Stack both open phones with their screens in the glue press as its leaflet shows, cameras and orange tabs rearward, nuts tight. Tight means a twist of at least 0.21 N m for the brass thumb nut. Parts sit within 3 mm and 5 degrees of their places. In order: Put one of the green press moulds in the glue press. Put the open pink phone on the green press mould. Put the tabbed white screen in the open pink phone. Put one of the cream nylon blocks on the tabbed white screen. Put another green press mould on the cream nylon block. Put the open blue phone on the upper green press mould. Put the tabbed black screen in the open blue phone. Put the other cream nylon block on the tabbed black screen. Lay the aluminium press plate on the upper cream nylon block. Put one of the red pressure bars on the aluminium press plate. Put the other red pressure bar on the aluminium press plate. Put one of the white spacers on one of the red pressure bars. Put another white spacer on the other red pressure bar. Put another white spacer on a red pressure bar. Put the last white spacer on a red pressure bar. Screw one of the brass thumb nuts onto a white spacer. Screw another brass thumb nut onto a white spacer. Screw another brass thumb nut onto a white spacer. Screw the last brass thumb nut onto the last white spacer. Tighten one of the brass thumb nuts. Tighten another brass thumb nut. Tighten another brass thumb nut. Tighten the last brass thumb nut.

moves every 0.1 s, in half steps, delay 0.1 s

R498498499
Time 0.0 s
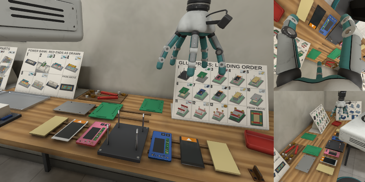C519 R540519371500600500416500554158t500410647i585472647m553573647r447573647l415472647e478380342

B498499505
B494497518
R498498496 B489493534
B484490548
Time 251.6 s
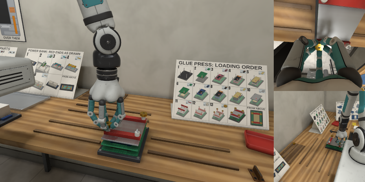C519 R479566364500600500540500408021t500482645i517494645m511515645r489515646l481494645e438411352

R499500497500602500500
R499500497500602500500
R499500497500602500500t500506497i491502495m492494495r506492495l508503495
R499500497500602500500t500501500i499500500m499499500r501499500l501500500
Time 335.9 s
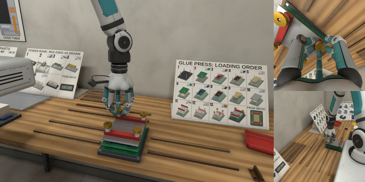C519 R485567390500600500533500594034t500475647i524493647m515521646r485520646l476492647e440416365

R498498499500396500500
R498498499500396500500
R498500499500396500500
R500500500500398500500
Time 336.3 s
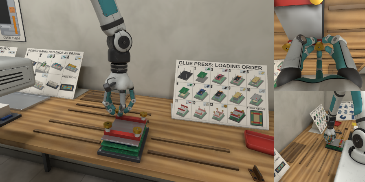C519 R485566390500600500455500589034t500475647i524493647m515521646r485520646l476492647e440416365

R501498498500398500500
R499498497500396500500t500501500i498500500l501501500
R498498499500396500500t500505500i495501500m498497501r502497501l505502500
R498498499500396500500t500506500i494502500r503497501l506502500
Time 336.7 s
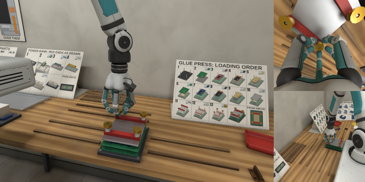C519 R485567390500600500405500530034t500475647i524493647m515521646r485520646l476492647e440416365

R498498499500420500500t500506500i494502500m497496500r503496500l506502500
R498500499500462500500t500502499m496495499r504496499l504501499
R498500499t500506497i493502496m496494496r505494496l507502496
Rt500512494i485504491m491488492r509488492l515505491
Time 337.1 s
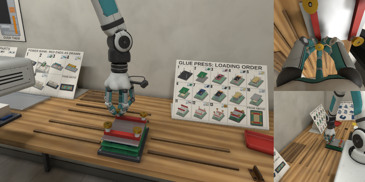C519 R485567390500600499403500474025t500480648i519494648m512517647r488517647l481494647e440416365

Rt500517490i478507485m488483487r513482486l521508486
Rt500517490m488483487l521508486
R498496499501508498500r512482487
R498496499501544498500m489482488
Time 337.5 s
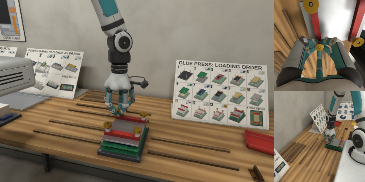C519 R485567390500600499403500474021t500481646i517495646m511516645r489516646l483494646e440416365

R498496499500580500500l521507487
R498496499502596501500
R498496499500600500500i480510486m487485488r508480487l522503487
R498496499500602500500
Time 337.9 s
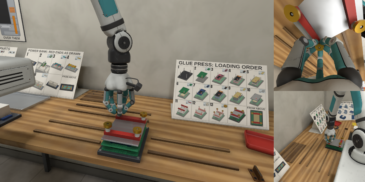C519 R485567390500600500403500525021t500482646i516492646m513514645r492517645l482497646e440416365

R498496499500600500500i481511486m486486488r507479487l522502487
R498496499500600500500
R498496499500600500500
R498496499500600500500i481511487r507479488l522502487
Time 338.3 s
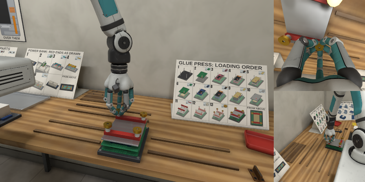C519 R485567390500600500448500585021t500482646i516493646m512514645r491516645l482496646e440416365

R500496500500602500500
R500496500500602500500i481512487r507478487
R500496500500600500500
R501496498500600500500
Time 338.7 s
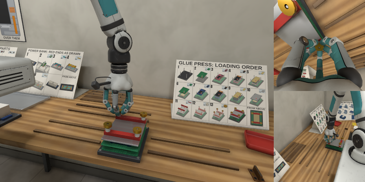C519 R485567390500600499523501597021t500482646i516494646m511515645r490516646l482495646e440416365

R501496498501600498500
R499496497501600498500
R499496497500602500500
R499496497502602501500
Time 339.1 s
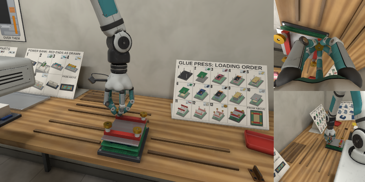C519 R485567391500600500584500554021t500482646i516494646m511515645r490516646l482495646e440416365

R499496497500600500500m487485489r507478487
R499496497500600500500
R499496497501600498500r506478486l523502486
R499496497501600498500
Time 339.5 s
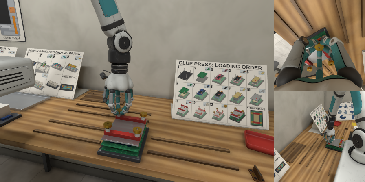C519 R485567391500600500598500480021t500482646i516494646m511515645r489516646l482495646e441416365

R499496497500602500500
R498496496500602500500
R498496496500600500500i482510487m490485489r508479487l523504486
R498496496500600500500
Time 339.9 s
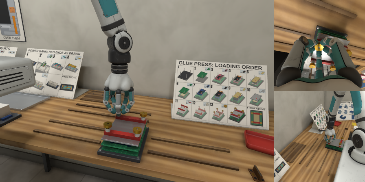C519 R485567391500600500556500417021t500481646i516495646m509516645r488515645l483493646e441416365

R497496498500600500500m491484489l522506486
R497496498500600500500
R497496498500602500500t500509495i489505494m495490495r505488494l513504493
R497496498500602500500t500501500i499501500m499499500r501499500l502500500
